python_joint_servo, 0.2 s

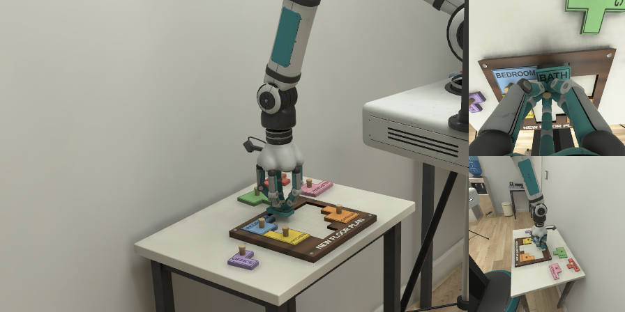R joints -15 50 111 1 19 151, 508 122 52, 0 0 -100, -72 -69 0, 8, tips 0 -12 146, 11 -4 146, 7 10 147, -7 10 146, -12 -4 146. Torso joints 812. Base. Camera -769 1166 752, 77 -55 -33, -60 -80 -6
arm.servo_j([-0.263, 0.876, 1.939, 0.009, 0.329, 2.636])
arm.gripper.move(0.008)
arm.move_thumb(0.000, -0.012, 0.146)
arm.move_index(0.011, -0.004, 0.146)
arm.move_middle(0.007, 0.010, 0.147)
arm.move_ring(-0.007, 0.010, 0.146)
arm.move_little(-0.012, -0.004, 0.146)
torso.move(0.812)
base.move(0.000, 0.000, 0.000)

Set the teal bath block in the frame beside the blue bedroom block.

arm.servo_j([-0.263, 0.881, 1.935, 0.005, 0.326, 2.636])
arm.gripper.move(0.000)
arm.move_thumb(0.000, -0.006, 0.143)
arm.move_index(0.003, -0.001, 0.141)
arm.move_middle(0.001, 0.002, 0.142)
arm.move_ring(-0.002, 0.004, 0.142)
arm.move_little(-0.003, -0.001, 0.141)
